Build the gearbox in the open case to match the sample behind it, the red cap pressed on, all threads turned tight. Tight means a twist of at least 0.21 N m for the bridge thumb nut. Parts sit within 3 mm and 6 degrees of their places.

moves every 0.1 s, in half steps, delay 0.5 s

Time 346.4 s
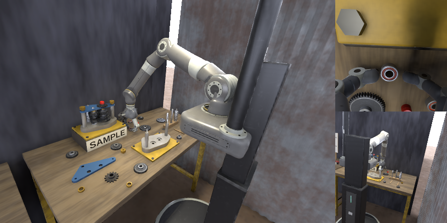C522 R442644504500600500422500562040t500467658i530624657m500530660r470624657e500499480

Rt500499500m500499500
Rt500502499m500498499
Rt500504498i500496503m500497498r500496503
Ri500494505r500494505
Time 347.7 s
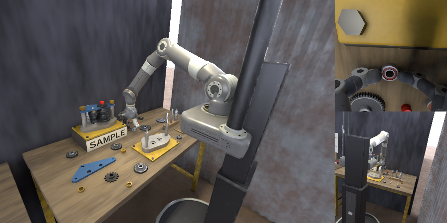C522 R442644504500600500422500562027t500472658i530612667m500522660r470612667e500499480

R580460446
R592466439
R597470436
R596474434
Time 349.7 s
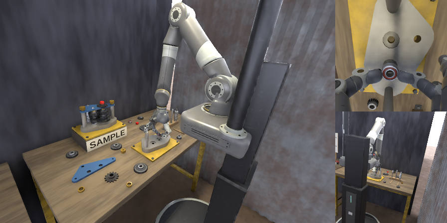C522 R498629466500600500422500562027t500472658i530600675m500522660r470600675e514462459

R500510500
R502508499
hold
R500502500
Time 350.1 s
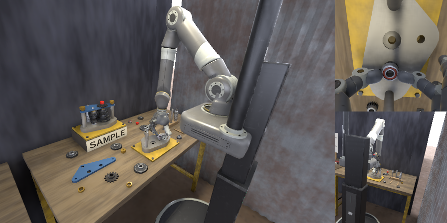C522 R499634466500600500422500562027t500472658i530600675m500522660r470600675e509466460

hold
hold
R500500500t500503499m500496498
Rt500501500m500499500
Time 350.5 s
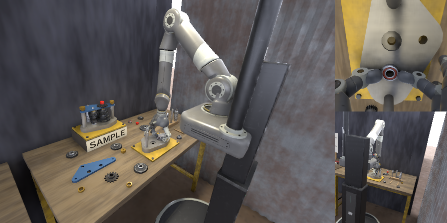C522 R499635466500600500422500562027t500472658i530600675m500522660r470600675e508468460

Rt500498500m500502500
Rt500497500m500503500
Rt500495500m500505500
Rt500492500i500507496m500509500r500507496
Rt500495500i500514491m500508500r500514491
R500496500i500515490m500506500r500515490
R500490500i500514490r500514490
R495482504500498500500i500513490r500513490
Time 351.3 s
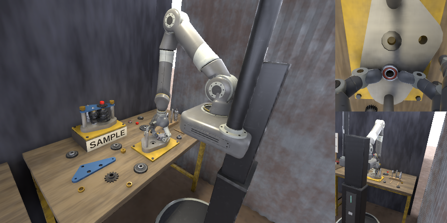C522 R499635466500600500422500562030t500470658i530600675m500523660r470600675e508468460

R483468513500492500500i500510492r500510492
R465460530500484500500t500501500
R443460551499468498500e557488542
R425466570499450498500t500500499m500501500e555506559
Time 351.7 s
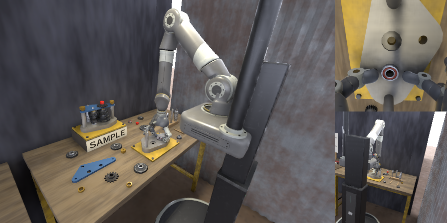C522 R499635466500600500422500562044t500465658i530612667m500532660r470612667e508467460

R423474584500436500500i500501499r500501499e545522566
R430482586500428500500
R440490583500426500500e534544567
R448496580498424501500
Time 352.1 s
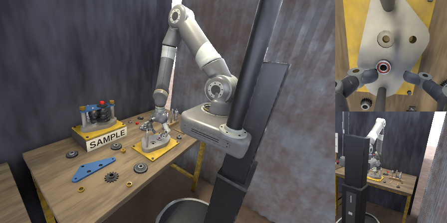C522 R493628471500600500416500554044t500465658i530623658m500532660r470623658e518463464

R451500578498424501500
R451502578501426502500
R448506577501426502500
R446510577501426502500
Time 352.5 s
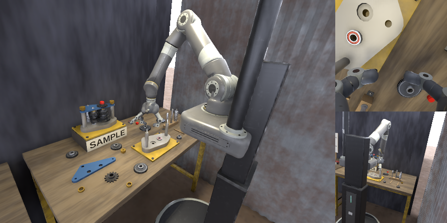C522 R477622489501600500400501506045t500465658i530624657m500533660r470624657e527470479

R444514578501428502500
R436518574501428502500
R430524569501430502500
R425532563501432502500
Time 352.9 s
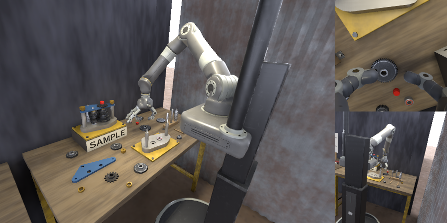C522 R466622507501600499414500449045t500465657i530625657m500533660r470625657e529482490

R420540554503436500500
R426544542503446500500
R448544525503464500500
R474538512504482502500
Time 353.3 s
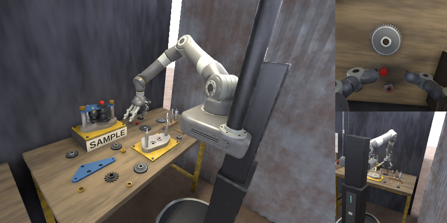C522 R452626524501600499454499411045t500465657i530625657m500533660r470625657e524499496

R491522504502492503500
hold
hold
hold
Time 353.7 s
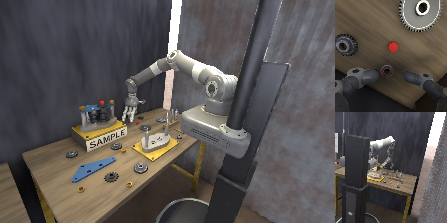C522 R436635535501600499497499400045t500465657i530625657m500533660r470625657e512520495

hold
R500510500
R499518498
R499520498
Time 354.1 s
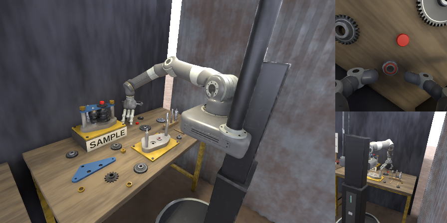C522 R434639536500600500503499400045t500465657i530625657m500533660r470625657e511522495

R498518501501502502500t500502501m500499500
R500516500t500504500i500498502m500496499r500498502
R500512500500500500500t500502500i500501500m500498500r500501500
hold
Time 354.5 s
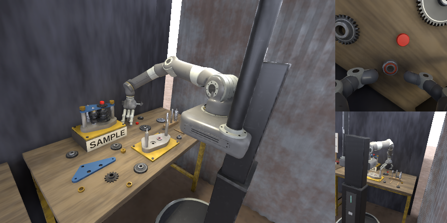C522 R434640535500600500503500400045t500465657i530625657m500533660r470625657e510524495

hold
Rt500504500m500496500
Rt500505500m500495500
Rm500495500
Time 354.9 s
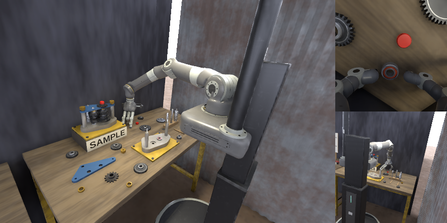C522 R434644535500600500502500400042t500467658i530624657m500531660r470624657e510526495

Rt500504500m500495500
Rt500503500m500495500
Rt500503500m500495500
Rt500498500m500499500
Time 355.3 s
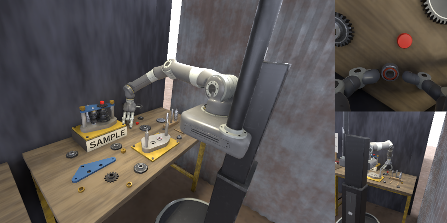C522 R434644535500600500502500400036t500469658i530624657m500528660r470624657e510526495

Rt500500499i500499500m500497499r500499500
Rt500501498i500497503m500495497r500497503
Ri500495504m500496498r500495504
Rt500504499i500496503m500495498r500496503
Ri500496503r500496503
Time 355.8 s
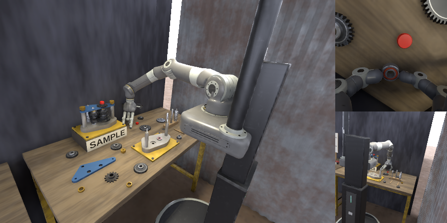C522 R434644535500600500502500400028t500472658i530624657m500524661r470624657e510526495

Ri500494504r500494504
Ri500492506m500494498r500492506
R502494499t500505499i500492505m500493498r500492505
R506484498500502500500t500505498i500492505m500492497r500492505
R521468491500514500500t500506498i500492505m500492497r500492505e527460512
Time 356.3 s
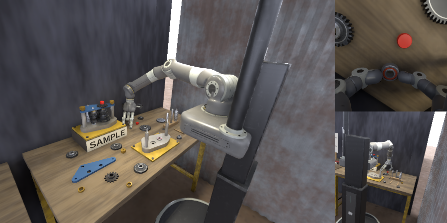C522 R434644536500600500502500400027t500472658i530617663m500522660r470617663e510526495

R541456481500528500500i500492505m500491496r500492505
R564454469500544500500i500492505r500492505
R582458455500556500500
R585464443499564498500
R582468432497568500500
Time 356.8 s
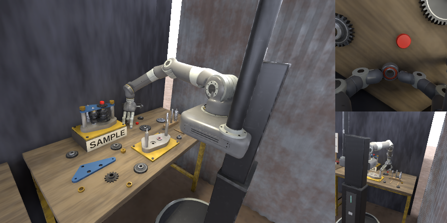C522 R435642535500600500500500400027t500472658i530607670m500522660r470607670e512521496

R576472422497568500500
R571474412497570500500e512408453
R566476402499568498500e499414443
R558478395499566498500e496424442
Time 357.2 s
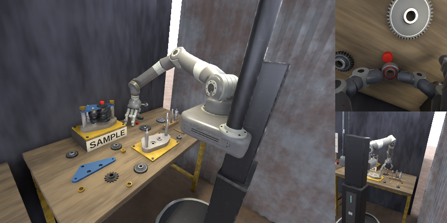C522 R450632527500600502464501407027t500473658i530599675m500522660r470599675e524500497

R554484390497562500500e488434439
R550490388497558500500e480442435
R546494386498554497500
R544496383498552497500
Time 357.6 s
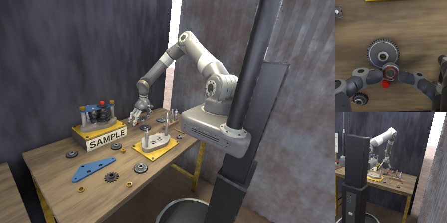C522 R467626509499600501421500439027t500472658i530599675m500522660r470599675e528479487

R542502390499546498500
R536510402500540500500
R530516417499534498500
R519524443499522498500
